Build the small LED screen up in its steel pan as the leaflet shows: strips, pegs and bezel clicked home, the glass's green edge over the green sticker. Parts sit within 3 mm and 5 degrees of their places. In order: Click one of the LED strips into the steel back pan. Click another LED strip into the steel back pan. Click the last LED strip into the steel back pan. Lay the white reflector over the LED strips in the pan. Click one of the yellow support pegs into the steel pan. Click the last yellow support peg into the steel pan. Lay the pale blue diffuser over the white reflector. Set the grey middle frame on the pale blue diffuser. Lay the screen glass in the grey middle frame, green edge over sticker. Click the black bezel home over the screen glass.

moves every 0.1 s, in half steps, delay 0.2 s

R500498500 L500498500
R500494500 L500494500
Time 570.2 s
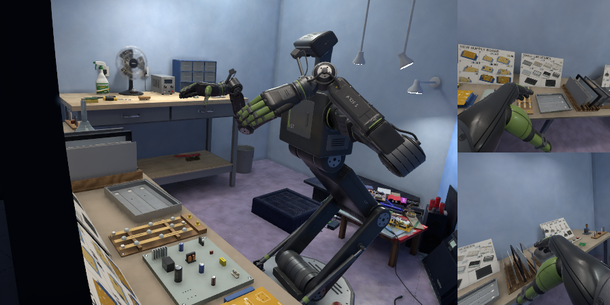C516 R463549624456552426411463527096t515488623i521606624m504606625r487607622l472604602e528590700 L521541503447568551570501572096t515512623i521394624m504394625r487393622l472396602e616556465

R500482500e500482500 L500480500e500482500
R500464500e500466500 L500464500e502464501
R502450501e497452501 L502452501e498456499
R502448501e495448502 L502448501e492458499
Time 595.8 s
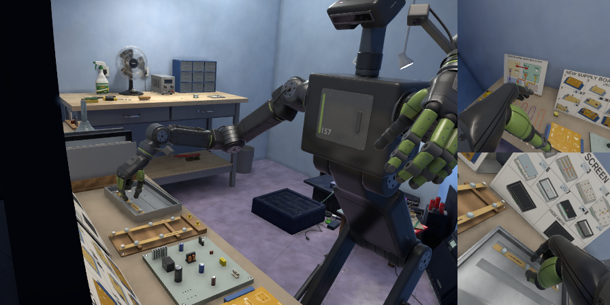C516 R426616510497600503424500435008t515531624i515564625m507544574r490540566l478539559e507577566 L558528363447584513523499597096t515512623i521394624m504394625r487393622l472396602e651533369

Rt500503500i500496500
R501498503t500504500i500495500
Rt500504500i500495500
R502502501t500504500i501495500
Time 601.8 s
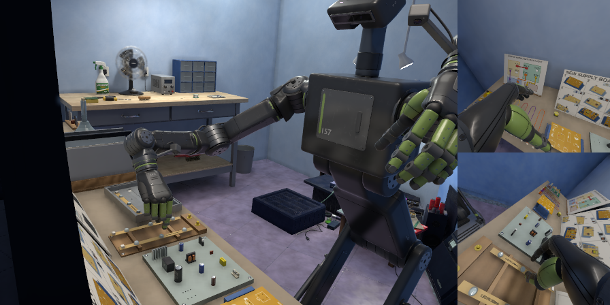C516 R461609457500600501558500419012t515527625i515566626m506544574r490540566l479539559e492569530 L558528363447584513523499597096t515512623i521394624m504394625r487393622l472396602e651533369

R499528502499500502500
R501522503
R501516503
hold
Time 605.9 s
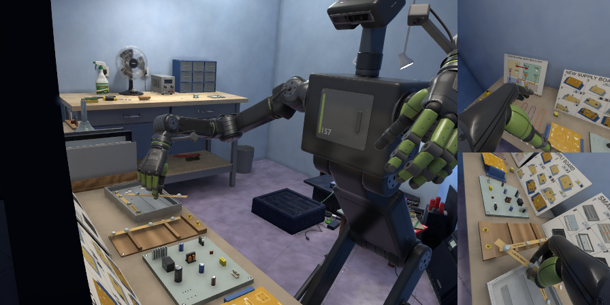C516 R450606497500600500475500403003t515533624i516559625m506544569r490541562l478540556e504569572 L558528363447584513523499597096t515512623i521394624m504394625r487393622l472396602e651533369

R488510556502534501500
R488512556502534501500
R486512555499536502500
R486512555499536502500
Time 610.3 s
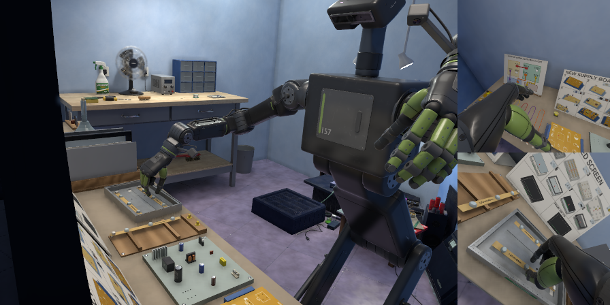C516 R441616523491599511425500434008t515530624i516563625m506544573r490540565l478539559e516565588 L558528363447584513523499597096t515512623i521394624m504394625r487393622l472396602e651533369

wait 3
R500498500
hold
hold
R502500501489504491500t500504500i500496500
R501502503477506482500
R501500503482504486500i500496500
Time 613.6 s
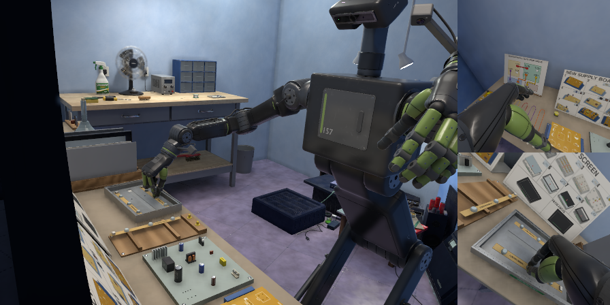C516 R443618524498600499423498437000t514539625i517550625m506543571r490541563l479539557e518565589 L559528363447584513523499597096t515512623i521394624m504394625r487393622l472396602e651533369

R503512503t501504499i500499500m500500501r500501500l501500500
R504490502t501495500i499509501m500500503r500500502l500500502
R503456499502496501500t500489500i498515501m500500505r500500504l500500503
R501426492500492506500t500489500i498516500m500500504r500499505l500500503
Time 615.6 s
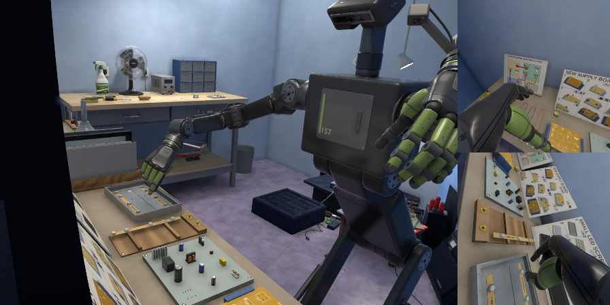C516 R446604498465593488493485401011t515528625i515565626m506543574r490540566l478539560e510560586 L558528363447584513523499597096t515512623i521394624m504394625r487393622l472396602e651533369

R503504460512468487500
R503504460510466487500
R505504461510468487500
R505504461512468487500
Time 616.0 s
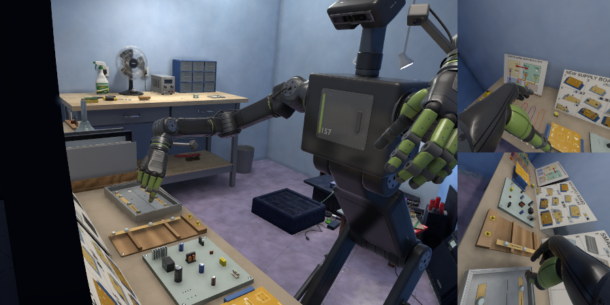C516 R447605490476597489513492401011t515528625i515565626m506543574r490540566l478539560e502566572 L558528363447584513523499597096t515512623i521394624m504394625r487393622l472396602e651533369

R504504458512468486500
R504504458512468486500
R503504460512468487500
R504504463511470489500
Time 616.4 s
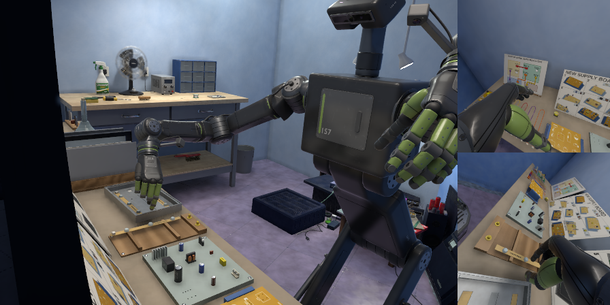C516 R449607480490599493539498408011t515528625i515565626m506543574r490540566l478539560e494567555 L558528363447584513523499597096t515512623i521394624m504394625r487393622l472396602e651533369

R503502477507480492500
hold
R501498503
hold
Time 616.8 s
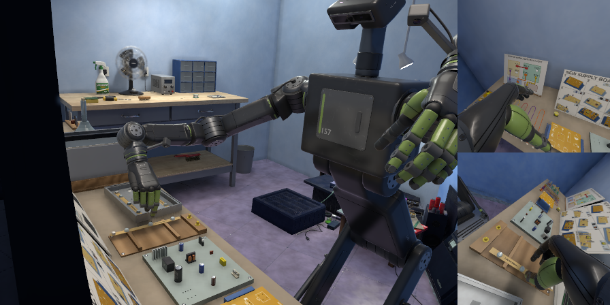C516 R450609473500600500557500418011t515528625i515565626m506543574r490540566l478539560e489564538 L558528362447584513523499597096t515512623i521394624m504394625r487393622l472396602e651533369

hold
hold
R501520503
R503540503
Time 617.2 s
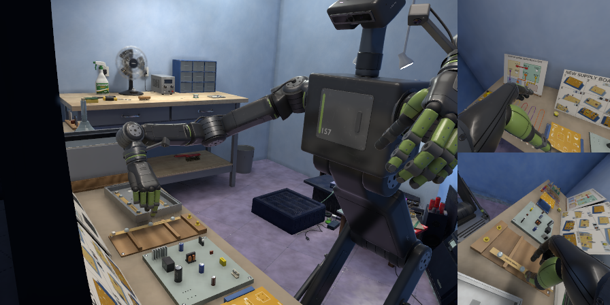C516 R450608473500600500558500418011t515528625i515565626m506543574r490540566l478539560e489564538 L559528363447584513523499597096t515512623i521394624m504394625r487393622l472396602e651533369

R503542503
R501530503
R501520503
R502514501
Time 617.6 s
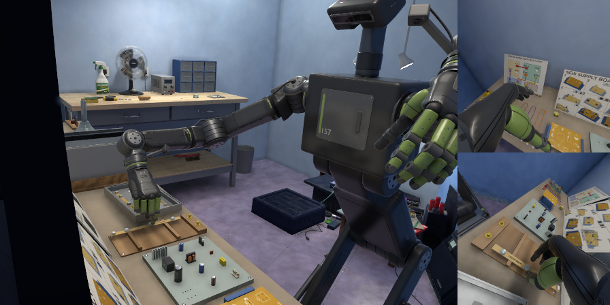C516 R450615473500600500558500418011t515528625i515565626m506543574r490540566l478539560e490566538 L558528363447584513523499597096t515512623i521394624m504394625r487393622l472396602e651533369

R502508501
hold
R501498503
hold
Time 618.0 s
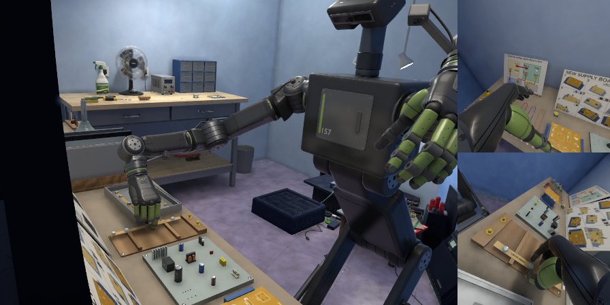C516 R450619473500600500558500418011t515528625i515565626m506543574r490540566l478539560e491567537 L558528363447584513523499597096t515512623i521394624m504394625r487393622l472396602e651533369

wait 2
Rt500506500i500494500
hold
Rt500506500i500494500
Rt500505500i501494500
Rt500502499i500497499r500500499
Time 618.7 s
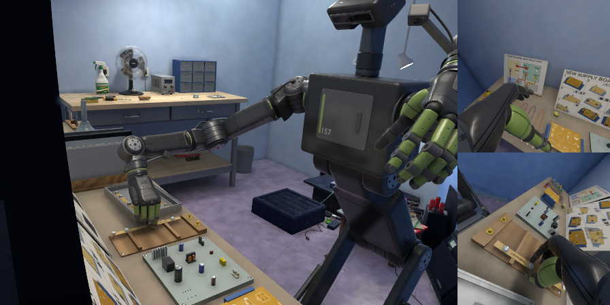C516 R450619473500600500558500418005t515532625i515561626m506543574r490540566l478539560e491567537 L558528363447584513523499597096t515512623i521394624m504394625r487393622l472396602e651533369

Rt501504498i501495498m500500498r500500498l501500498
Rm500500497r500500497
Ri501497499m500500497r500500497l501500497
Rm500500497
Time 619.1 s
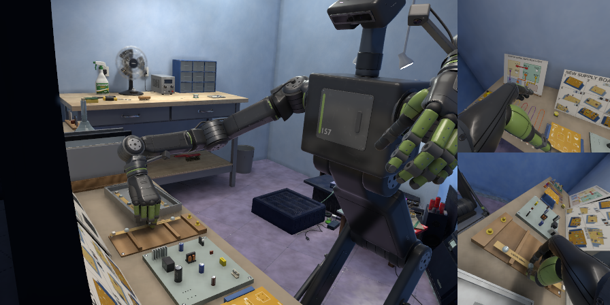C516 R450619473499600500558500418003t515533625i516559626m506544574r490540566l478539559e491567537 L558528363447584513523499597096t515512623i521394624m504394625r487393622l472396602e651533369

hold
Rr500501499
R501490503
R501478503
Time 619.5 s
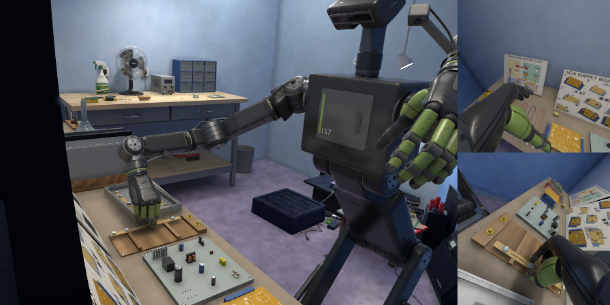C516 R450619473499600500558500418003t515534624i516559626m507544570r490540563l479539556e491567537 L558528363447584513523499597096t515512623i521394624m504394625r487393622l472396602e651533369

R504462500498502499500
R511450494498506499500
R525452482500514500500
R546470467500526500500
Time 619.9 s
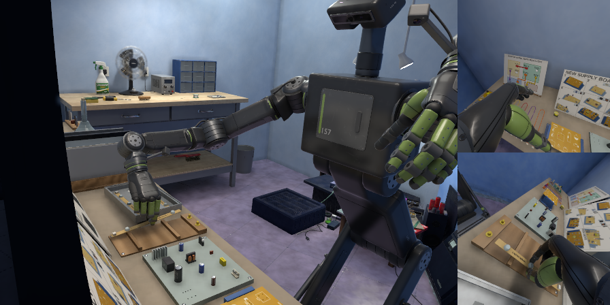C516 R450615473500600500557500418003t515534624i516559626m507544569r490541562l479539556e490566538 L558528363447584513523499597096t515512623i521394624m504394625r487393622l472396602e651533369

R561486456500534500500
R566490454500536500500e517520526
R566490454498536499500
R566492454499536497500
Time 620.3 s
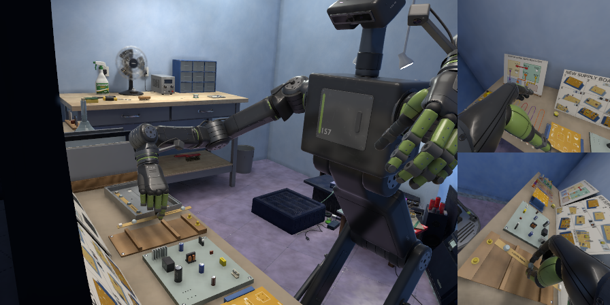C516 R459608466499600500542500409003t515534624i516559626m507544569r490541562l479539556e493569544 L558528363447584513523499597096t515512623i521394624m504394625r487393622l472396602e651533369

R567492452499536497500
R565490451498536499500
R566492454498536499500
R564492455500536500500
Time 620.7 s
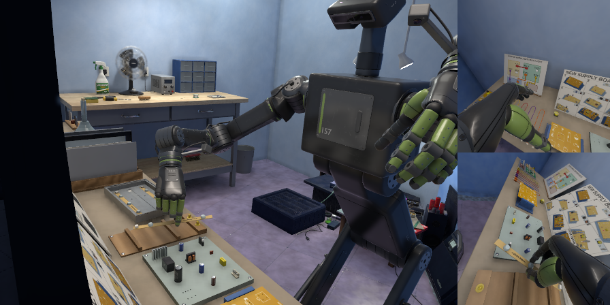C516 R473606456500600500517500401003t515534624i516559626m507544569r490541562l479539556e496573546 L558528363447584513523499597096t515512623i521394624m504394625r487393622l472396602e651533369

R566492454500536500500
R565490453500538500500
R566492454500538500500
R566492454500536500500
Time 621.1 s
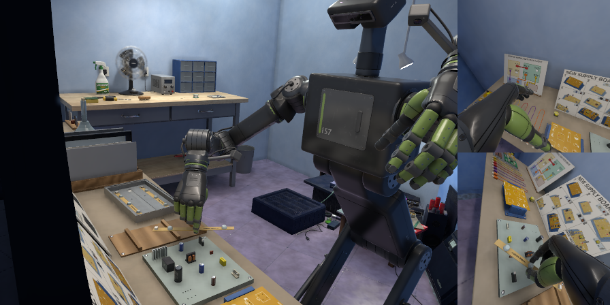C516 R487605445500600500490500401003t515534624i516559626m507544569r490541562l479539556e499578541 L559528363447584513523499597096t515512623i521394624m504394625r487393622l472396602e651533369

R564490455500536500500
R565490453500536500500
R551492465500528500500
R523494486
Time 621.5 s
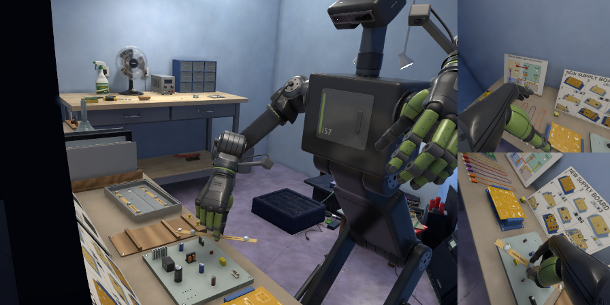C516 R501603435500600500463500407003t515534624i516559626m507544569r490541562l479539556e504584528 L559528362447584513523499597096t515512623i521394624m504394625r487393622l472396602e651533369

R504498500
hold
hold
hold
